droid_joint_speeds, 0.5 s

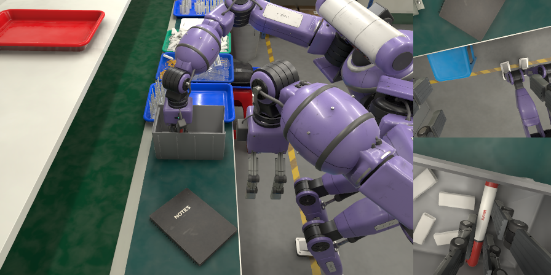R joints 134 53 -107 88 -75 67 -32, 656 -58 27, 0 0 -100, 100 0 0, 16. L joints 131 108 -69 127 116 -101 52, 437 290 252, 0 0 -100, 0 -100 0, 128. Torso joints 274. Camera 552 821 842, 1 -74 -67, -100 -2 1

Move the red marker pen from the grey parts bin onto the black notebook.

[0.22, 0.08, 0.06, 0.01, 0.16, 0.22, -0.05, 0.92, 0.00, 0.00, 0.00, 0.00, 0.00, 0.00, 0.00, 0.00, -0.002]
